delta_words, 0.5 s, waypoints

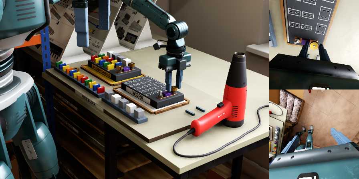R -76 242 844, 0 100 0, -26 0 -96, 110. L 147 630 1493, -1 100 0, 83 1 55, 34. Base. Camera 1491, 0 40 92, 100 -1 0

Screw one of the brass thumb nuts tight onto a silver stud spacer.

R right 0 L right 0 cw 12 close 34 B500500500
